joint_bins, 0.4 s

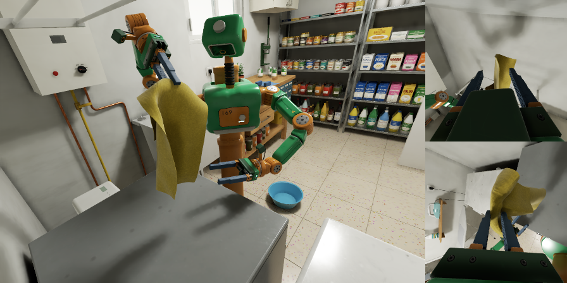R joints -36 140 89 52 115 -94 -113, 445 -195 420, 64 40 -66, -40 -56 -72, 22. L joints 72 23 -114 81 -109 -45 13, 434 -108 125, 33 -92 21, 94 31 -15, 61. Torso joints 753. Camera 951 -117 510, -89 1 -46, 6 99 -9

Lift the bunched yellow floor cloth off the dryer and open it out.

128 128 128 128 128 128 128 42 128 128 128 128 128 128 128 194 128
